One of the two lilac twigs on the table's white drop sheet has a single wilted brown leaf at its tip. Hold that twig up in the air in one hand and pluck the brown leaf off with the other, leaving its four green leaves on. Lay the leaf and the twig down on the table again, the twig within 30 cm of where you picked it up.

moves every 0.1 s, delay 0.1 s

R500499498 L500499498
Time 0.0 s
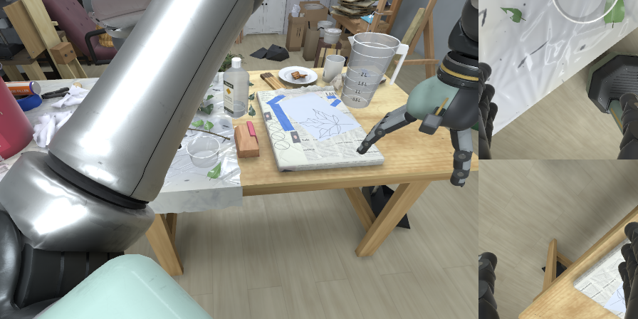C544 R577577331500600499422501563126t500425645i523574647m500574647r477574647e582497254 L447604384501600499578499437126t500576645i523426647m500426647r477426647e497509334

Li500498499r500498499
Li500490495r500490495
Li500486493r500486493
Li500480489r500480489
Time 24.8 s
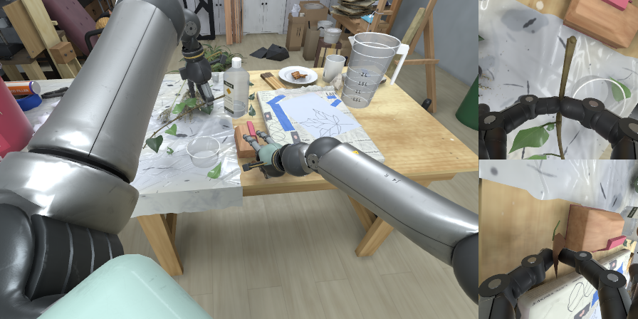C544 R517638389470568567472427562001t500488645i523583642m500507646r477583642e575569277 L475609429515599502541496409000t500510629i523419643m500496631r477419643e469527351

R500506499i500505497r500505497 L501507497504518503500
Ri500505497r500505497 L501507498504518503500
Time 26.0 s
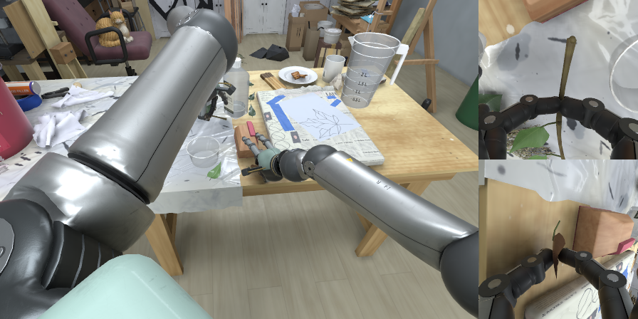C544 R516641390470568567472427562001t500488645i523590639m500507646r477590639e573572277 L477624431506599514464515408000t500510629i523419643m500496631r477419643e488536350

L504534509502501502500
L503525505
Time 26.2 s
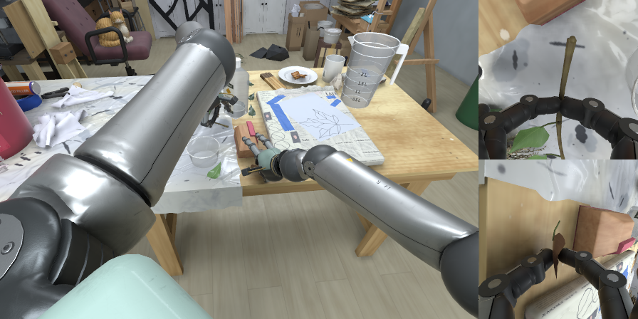C544 R516641390470568567472427562001t500488645i523590639m500507646r477590639e573572277 L478633434504599515461515409000t500510629i523419643m500496631r477419643e486544351

L503518502
L501514500
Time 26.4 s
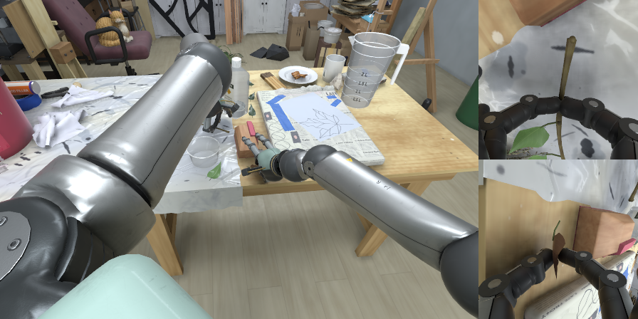C544 R516642390470568567472427562001t500488645i523590639m500507646r477590639e574572277 L479639435503599516460515410000t500510629i523419643m500496631r477419643e485548352

L500512499
L500511498
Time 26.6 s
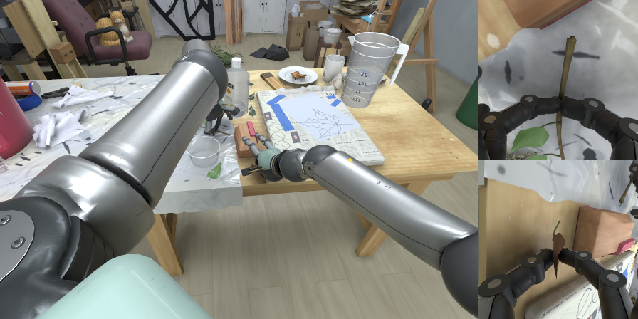C544 R516641390470568567472427562001t500488645i523590639m500507646r477590639e574572277 L479643436503599516460516410000t500510629i523419643m500496631r477419643e483551352

L500506498
L500501497
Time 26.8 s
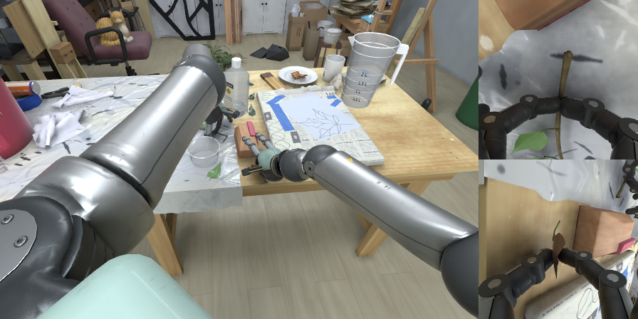C544 R516641390470568567472427562001t500488645i523590639m500507646r477590639e574572277 L479646436503599516460516410000t500510629i523419643m500495631r477419643e483553353

hold
hold
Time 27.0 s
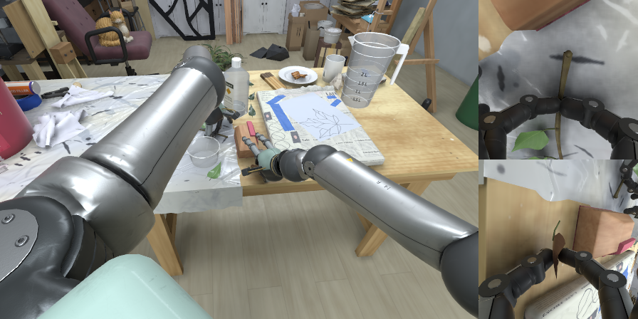C544 R516641390470568567472427562001t500488645i523590639m500507646r477590639e574572277 L479647436503599516460516410000t500510629i523419643m500495631r477419643e483553353

hold
R500500498i500501500m500497499r500501500 L500500498t500497498i500499500m500503499
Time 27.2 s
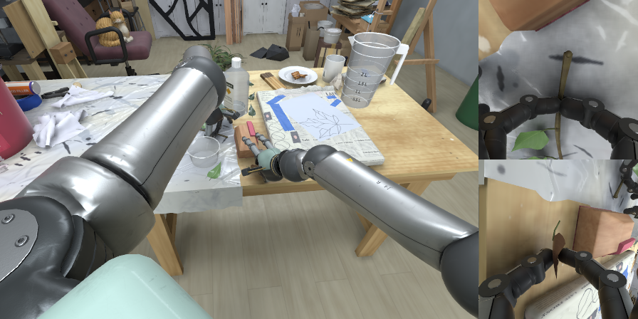C544 R516641390470568567472427562001t500488645i523590639m500507646r477590639e574572277 L479646436503599516460516410000t500510629i523419643m500495631r477419643e483553353

R500501498t500501500m500499500 L500501498t500499499i500499500m500501499
Rt500499500i500499500m500501500r500499500 L500501497t500501500i500501500m500499500
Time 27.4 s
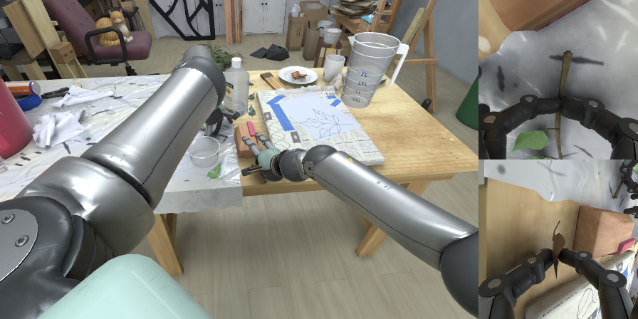C544 R516642390470568567472427562001t500488645i523590638m500507646r477590638e574572277 L479647436503599516460516410000t500510629i523418643m500495631r477419643e482554353

Ri500499500r500499500 Li500501500
Rt500499500 Lt500501500m500499500
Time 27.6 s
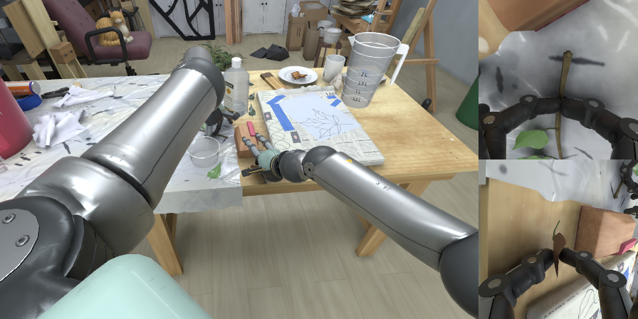C544 R516642390470568567472427562002t500488645i523590639m500508647r477590639e573572277 L479647436503599516460516410000t500510629i523418643m500495631r477419643e482554353

R500498499t500498500m500501500 Lt500502500m500498500
R500497499t500497500m500503500 Lt500504500i500495497m500495500r500495497
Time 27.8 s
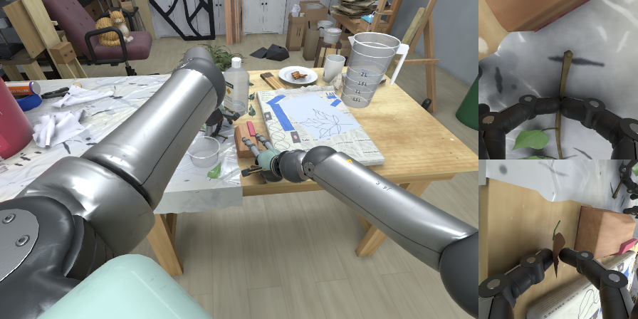C544 R516642390470568567472427562004t500487645i523589638m500508646r477589638e573572277 L479647436503599516460516410000t500511629i523419643m500494631r477419643e482554353

R500497498t500493500i500504498m500509500r500504498 Lt500507500i500487493m500492500r500488493
R500497498t500490500i500507495m500512500r500507495 Lt500509501i500485491m500490500r500484490
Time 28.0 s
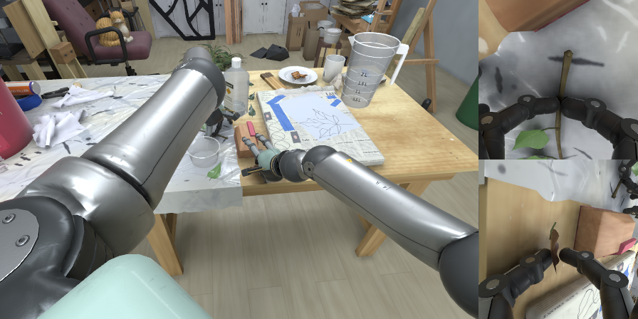C544 R516642390470568567472427562006t500486645i523590638m500509646r477590638e573572277 L479647436503599516460516410001t500512629i523418643m500493631r477418643e482554353

R501496497t500488500i500510493m500513500r500510493 L500497497t500511501m500489500r500486490
R502492493t500487500i500508494m500513500r500508494 L500490497t500512501i500491493m500488500r500491493
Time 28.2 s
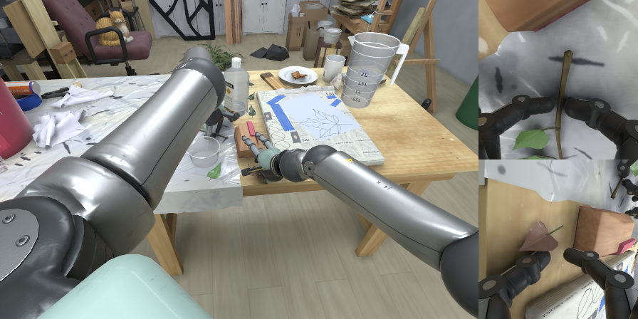C544 R516641390470568567472427562016t500481645i523593636m500515646r477593636e574572277 L479647436503599516460516410011t500516629i523408637m500487631r477409638e482554353

R505487489500501500500t500487500i500506496m500512500r500506496 L500483497t500513500i500493494m500488499r500494495
R506484486501502501500t500488500i500503497m500512500r500503497 L499479495t500512501m500489500
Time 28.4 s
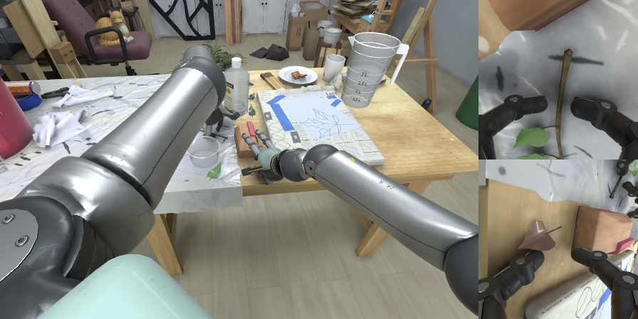C544 R517640389470568567472427562031t500474645i523599632m500523646r477599632e575571277 L479646436503599516460516410024t500522629i523403634m500481631r477402632e483553352

R506481485503503501500t500493500m500508500 L498476493t500507500
R506475483505507501500i500501499r500501499e523493492 L497469489t500503500i500498499m500496500r500498499
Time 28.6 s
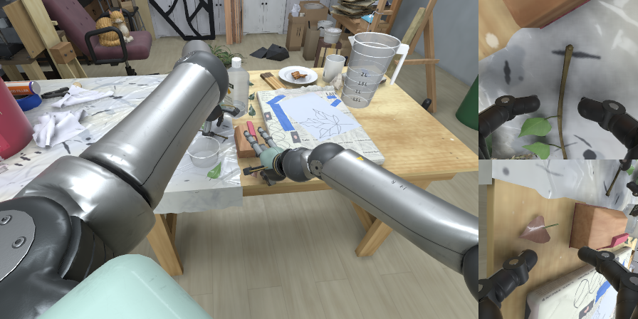C544 R518637386471568568473426562045t500467645i523601630m500530647r477601630e580570275 L479642436503599516460516410038t500529629i523399630m500474631r477399630e484550352

R507469481507510502500t500499500e525492490 L495461487
R507467479509511503500e524495489 L494459485
